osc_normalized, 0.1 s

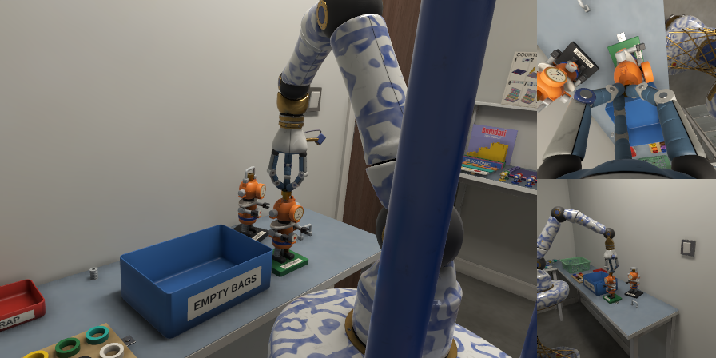R 524 -64 1014, 1 -1 -100, -87 50 -1, 7, tips 0 -12 146, 7 3 143, -13 -6 144. Base. Camera -282 422 1305, 85 -45 -28, -46 -89 6

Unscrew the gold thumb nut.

[-0.001, 0.003, 0.007, 0.000, 0.000, 0.000, 0.93, 0.000, 0.000, 0.000, 0.000, 0.000, 0.000, 0.000, 0.000, 0.000, 0.000, 0.001, 0.001]
